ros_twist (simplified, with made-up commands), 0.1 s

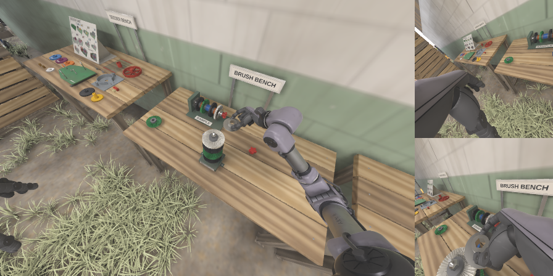R 534 -329 315, 35 61 -71, 82 -57 -8, 20, tips 15 22 124, 23 70 125, 5 45 63, -12 43 56, -28 41 50. L 431 290 461, 0 0 -100, -100 0 0, 96, tips 15 12 123, 26 -105 124, 5 -106 125, -16 -106 122, -40 -102 103. Base. Head -27 55. Camera 224 -34 781, 51 -27 -82, -46 -89 0

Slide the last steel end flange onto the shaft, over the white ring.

right_twist: {linear: {x: 0.040, y: 0.209, z: -0.041}, angular: {x: -0.04, y: 0.02, z: 0.13}}
right_gripper: {position: 0.005}
right_thumb: {thumb_x: 0.000, thumb_y: 0.000, thumb_z: 0.000}
right_index: {index_x: 0.000, index_y: 0.000, index_z: 0.000}
right_middle: {middle_x: 0.000, middle_y: 0.000, middle_z: 0.000}
right_ring: {ring_x: 0.000, ring_y: 0.000, ring_z: 0.000}
right_little: {little_x: 0.000, little_y: 0.000, little_z: 0.000}
left_twist: {linear: {x: 0.000, y: 0.000, z: 0.000}, angular: {x: 0.00, y: 0.00, z: 0.00}}
left_gripper: {position: 0.096}
left_thumb: {thumb_x: 0.000, thumb_y: 0.000, thumb_z: 0.000}
left_index: {index_x: 0.000, index_y: 0.000, index_z: 0.000}
left_middle: {middle_x: 0.000, middle_y: 0.000, middle_z: 0.000}
left_ring: {ring_x: 0.000, ring_y: 0.000, ring_z: 0.000}
left_little: {little_x: 0.000, little_y: 0.000, little_z: 0.000}
cmd_vel: {linear: {x: 0.000, y: 0.000}, angular: {z: 0.00}}
head: {pan: 0.00, tilt: 0.00}
